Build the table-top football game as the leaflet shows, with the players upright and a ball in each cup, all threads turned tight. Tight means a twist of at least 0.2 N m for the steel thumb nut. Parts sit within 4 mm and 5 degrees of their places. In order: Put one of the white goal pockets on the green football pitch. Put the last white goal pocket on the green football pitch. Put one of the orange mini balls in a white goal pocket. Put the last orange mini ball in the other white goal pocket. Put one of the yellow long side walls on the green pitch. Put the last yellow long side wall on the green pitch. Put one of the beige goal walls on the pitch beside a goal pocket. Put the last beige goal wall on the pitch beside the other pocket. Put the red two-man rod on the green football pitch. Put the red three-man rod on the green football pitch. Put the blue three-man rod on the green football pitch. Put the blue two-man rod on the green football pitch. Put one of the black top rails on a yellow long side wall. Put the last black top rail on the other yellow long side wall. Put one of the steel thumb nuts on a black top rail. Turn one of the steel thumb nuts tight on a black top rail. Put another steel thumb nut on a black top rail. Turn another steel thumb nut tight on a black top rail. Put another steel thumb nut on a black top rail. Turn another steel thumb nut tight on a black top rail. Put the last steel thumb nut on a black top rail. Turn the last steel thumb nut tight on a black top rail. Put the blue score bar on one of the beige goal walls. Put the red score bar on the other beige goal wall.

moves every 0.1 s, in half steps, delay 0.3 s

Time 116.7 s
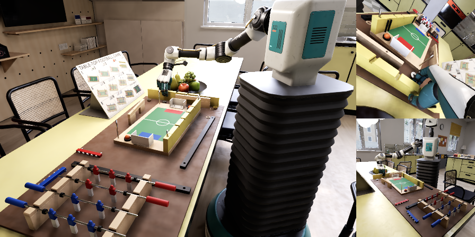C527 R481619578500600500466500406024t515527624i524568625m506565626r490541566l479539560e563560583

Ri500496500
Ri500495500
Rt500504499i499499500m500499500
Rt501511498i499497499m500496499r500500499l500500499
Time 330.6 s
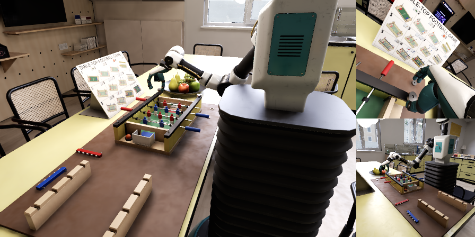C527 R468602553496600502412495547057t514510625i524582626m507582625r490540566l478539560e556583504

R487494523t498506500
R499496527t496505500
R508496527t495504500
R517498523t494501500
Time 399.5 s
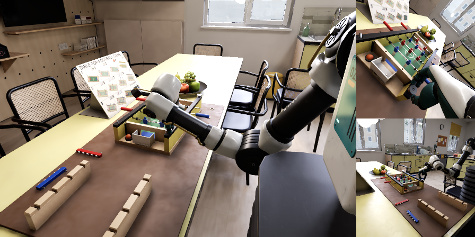C527 R489603438500600500514500599024t508527624i525565625m505568625r490542556l478542551e549587378

Rt502500501l500499504
R501494498r500500502l500499504
R501482498r500500502
R501468498r500500502
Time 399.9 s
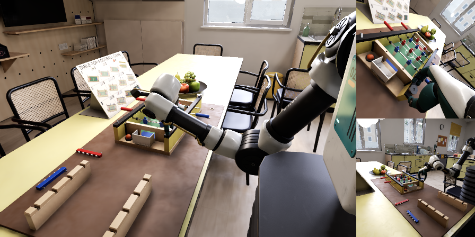C527 R488603438500600500514500599036t514521624i524573625m506572625r490540563l479539557e549587377

R501460498r500500502
R502466497
R500478496
R502490497
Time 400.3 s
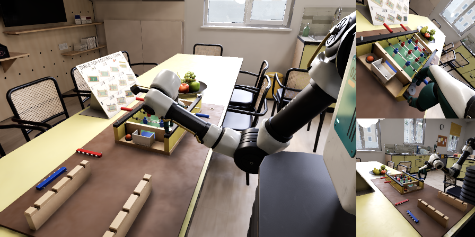C527 R488599438500600500514500599036t515521625i524572625m506572625r490540565l478539560e548587378

R501496498
hold
hold
R502492505500492500500
R501484519500480500500t500501500i500499500m500499500
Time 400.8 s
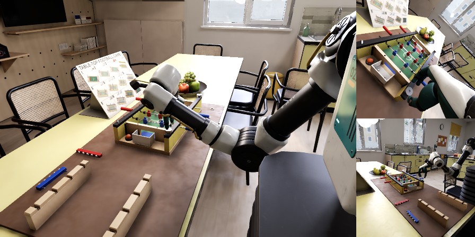C527 R488596438500600500514500599036t515521625i524572625m506572625r490540566l478539560e547586379

R503474536500464500500
R503466552500450500500t500501500
R503464552502450501500
R501470539502460501500
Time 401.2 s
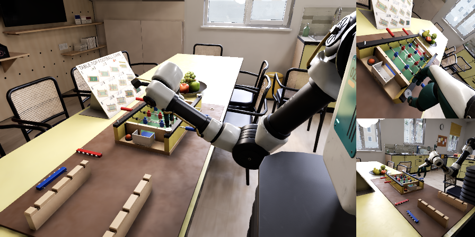C527 R488595440500600500508500600036t515521625i524572625m506572625r490540566l478539560e548585381

R500480521500474500500
hold
R501494498
hold
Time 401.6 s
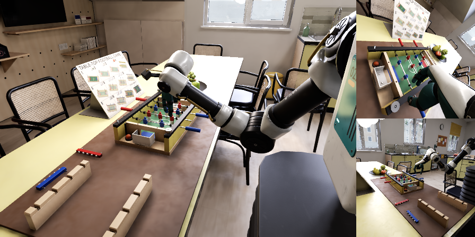C527 R488589450500600500477500597034t515522625i524571625m506571625r490540566l478539560e556582394

hold
hold
hold
hold
R503496499
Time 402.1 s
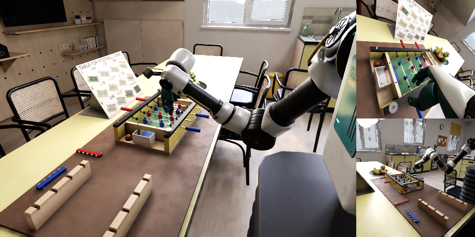C527 R488589451501600500472500596034t515522625i524571625m506571625r490540566l478539560e558581397

hold
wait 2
B501499500
B507494500
B518485500
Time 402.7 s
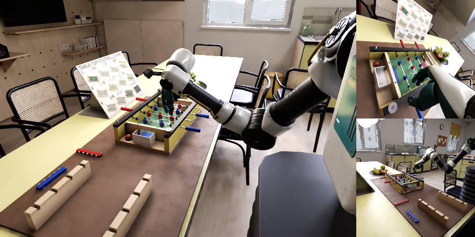C527 R489589451501600500472500596034t515522625i524571625m506571625r490540566l478539560e558581397

B529475500
B537469500
R492506507 B539466500
B537468500
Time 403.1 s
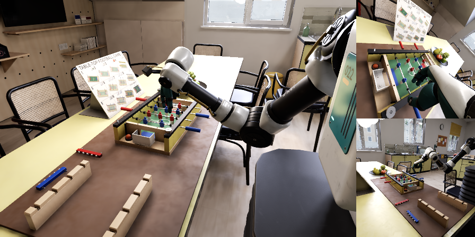C527 R487587455500600501472499596034t515522625i524571625m506571625r490540566l478539560e556581400

B530474500
B520483500
B508492501
B503490501
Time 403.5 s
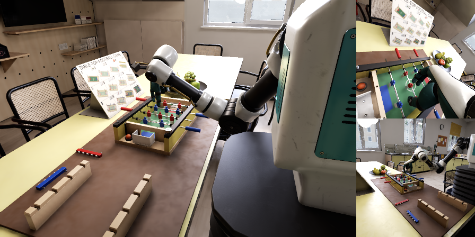C527 R474590475501600499472501596034t515522625i524571625m506571625r490540566l478539560e545581418

B505479500
B511463500
B514453500
B515449501
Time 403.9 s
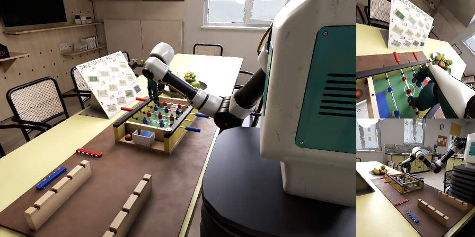C527 R472588478501600500471500596034t515522625i524571625m506571625r490540566l478539560e542581425

B514453500
B511462500
B507477500
hold
